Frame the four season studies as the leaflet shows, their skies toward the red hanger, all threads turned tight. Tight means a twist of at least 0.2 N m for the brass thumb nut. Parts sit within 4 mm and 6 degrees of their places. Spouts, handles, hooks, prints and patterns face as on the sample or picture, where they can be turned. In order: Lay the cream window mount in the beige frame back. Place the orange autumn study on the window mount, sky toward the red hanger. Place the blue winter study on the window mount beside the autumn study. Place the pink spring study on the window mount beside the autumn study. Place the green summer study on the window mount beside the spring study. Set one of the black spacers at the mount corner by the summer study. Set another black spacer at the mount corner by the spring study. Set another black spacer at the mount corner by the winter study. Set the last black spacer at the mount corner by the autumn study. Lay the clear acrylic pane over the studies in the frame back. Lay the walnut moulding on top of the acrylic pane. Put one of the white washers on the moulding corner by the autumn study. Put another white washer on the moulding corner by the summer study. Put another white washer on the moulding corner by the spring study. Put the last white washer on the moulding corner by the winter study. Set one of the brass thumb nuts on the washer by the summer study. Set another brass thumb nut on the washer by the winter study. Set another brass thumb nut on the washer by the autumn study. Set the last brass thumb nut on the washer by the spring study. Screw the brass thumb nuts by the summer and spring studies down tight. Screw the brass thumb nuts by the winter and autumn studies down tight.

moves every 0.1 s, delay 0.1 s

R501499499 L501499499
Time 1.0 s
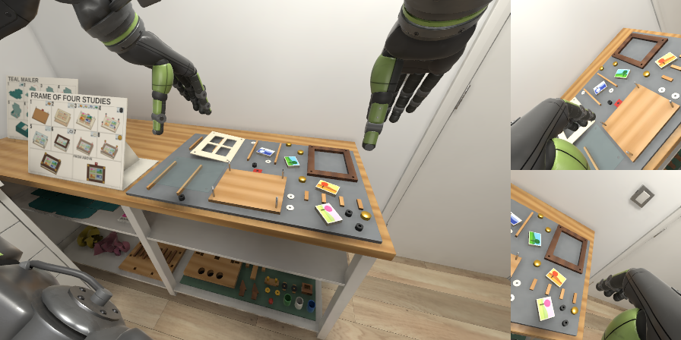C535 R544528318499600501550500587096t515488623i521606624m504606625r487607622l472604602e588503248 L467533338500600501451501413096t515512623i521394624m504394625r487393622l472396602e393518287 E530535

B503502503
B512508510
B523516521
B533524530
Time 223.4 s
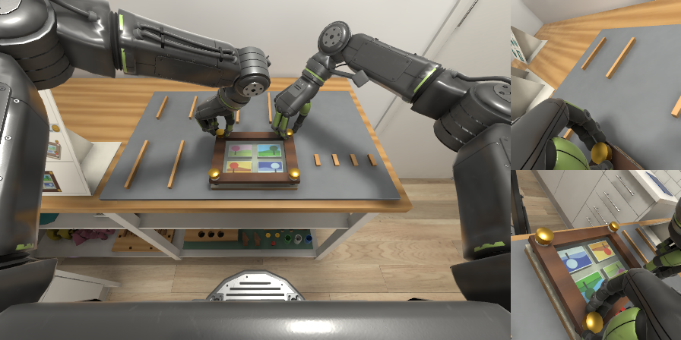C554 R525594351501600500410501456019t514531624i524565624m506566625r491541558l479540553e587549307 L476594350500600500588500453020t517470624i523435625m506436625r490459557l479459552e435520307 E500554

Rt502503499i499500500m500496499r499501499 L499499499500509500500r499498499l500499500
R499499500500502500500m500497499r500501500 Lt497493498i500503499
Rt502504499i500499500m500496499
Rt501505499i500498500 Lt497492498i500504500m500502500
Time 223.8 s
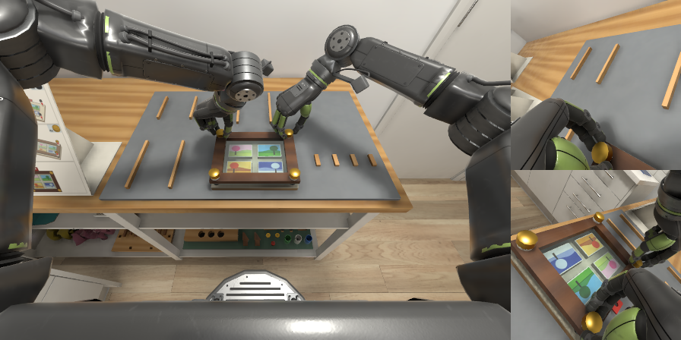C554 R525594351500600500405500468020t515531624i523566625m506566625r490542557l479541552e593549305 L476594350500600500582500443020t516470624i523435625m506437624r490457556l478458551e432519306 E500554

Rt501506499 Li500504500
R499498499501501500500t500503500i500499500m500497499r500501499
R499499499501508500500r500501500
R500499498500514500500r500500501l500500501e512497493
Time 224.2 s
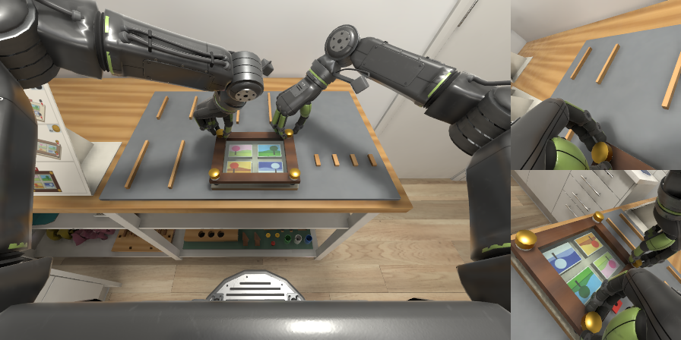C554 R524594351500600500405500470020t515531624i524565625m506566625r490542557l479541552e593549305 L476594350500600500582500443019t515470624i524435626m506437625r490457556l478458551e432519306 E500554

R500499498500517500500t500505499i500498500
R500499499500516500500t501505499m500496499
R500499499500510500500
R499498499500504500500i499498499
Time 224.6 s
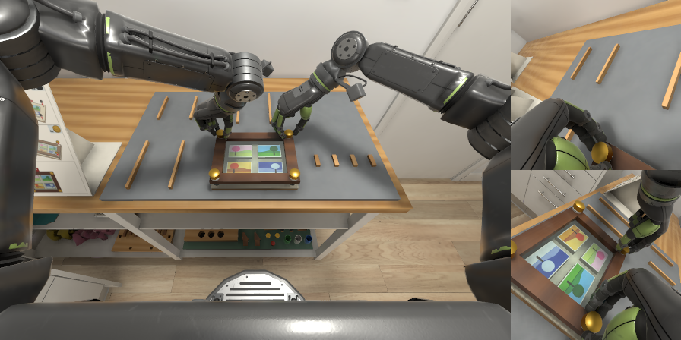C554 R525594351500600500400500490020t514531624i524565625m506566625r490542558l478541553e598549302 L476595350500600500582500443019t515470624i524435626m506437625r490457556l478458551e432520306 E500554

Rt502504499
Rt502505499
Rt503506499i499497500
Rt503507498i499496499m500496499r500500499l500500499
L498499499
Rr500501498
hold
Rl500501499
hold
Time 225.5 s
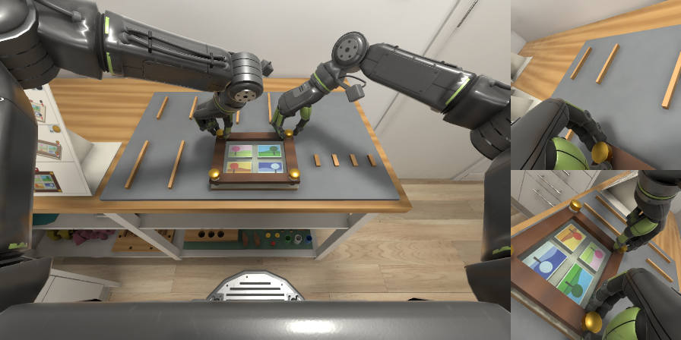C554 R524594351500600500400500494019t515531624i524565625m506566625r490543556l478542551e599548301 L476594350500600500582500443019t515470624i524435626m506437625r490457556l478458551e432519306 E500554

hold
Rt501503499i500498499m500498499 Lt499496499i500502499m500501499
Rt500500501i500500501m500499500l500499501 Lt500499500i500500501m500501500
Rt500498500i500502500m500502500 Lt500502500i500498500m500498500
Rt500496500i500504500m500504500 Lt500504500i500495500m500495500
hold
Rt500497500r500500501 Li500497500
Rt500497500i499500500r500500503l501499503 Lm500498500r500501502l500502502
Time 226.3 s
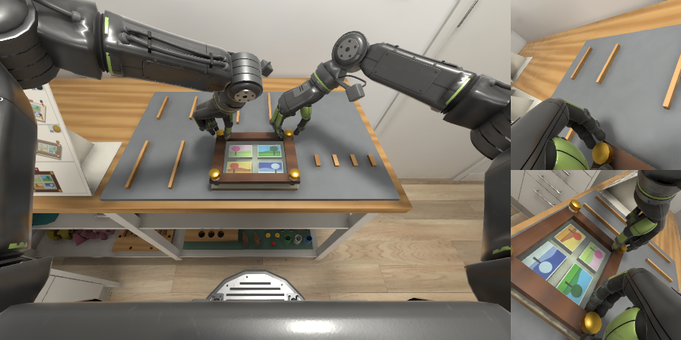C554 R525594351500600500400500494027t514527624i524569625m506569625r490543556l477541552e599548301 L475595350500600500582500443028t515474624i524430626m506433625r490457556l478458551e432519306 E500554

Ri500499500r500498506 Lt500501500r500502506l500501503
Rt501498500r500499504l501500504 Lr500501505l500501504
Rr500497504l500500503 Li500501500r500501503
R499499499500496500500i500501500r500498504l500500503 L500499499500506500500r500500502l501502503
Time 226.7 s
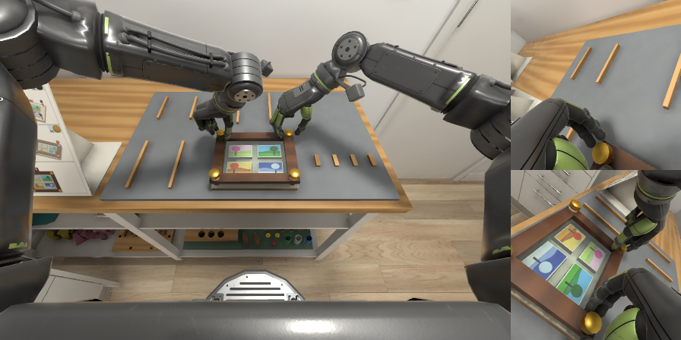C554 R525594351500600500400500494030t515525624i524569625m506570626r490542561l478540555e599548301 L475595350500600500582500443030t515475624i524430626m506431625r490459561l478460555e432519306 E500554

R499499499500489500500 L499499499500517500500r500500502l501502503
R499498499500484500500 L498499499500529499500r500500502l501501503e477495491
R499498499500483500500r500501501l501499502e485500509 L498499499500540499500r500500502
R499499499500487500500r500501501 L498499499500547499500r500500502
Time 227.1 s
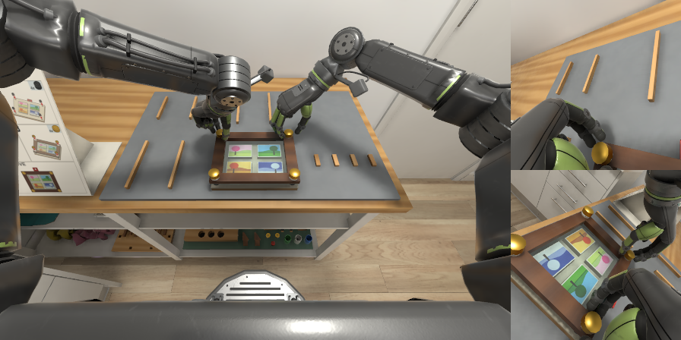C554 R524594351500600500402500480030t515524624i524570625m506570626r490540565l478540558e596549303 L475594350500600500566500425029t515475624i524431626m506431625r490459563l479461558e426518304 E500554

R499499499500493500500 L499499499500549499500l500500501
R499500499 L499501498500548499500e459511483
L500499498500548499500r500501501
L500499499500546499500
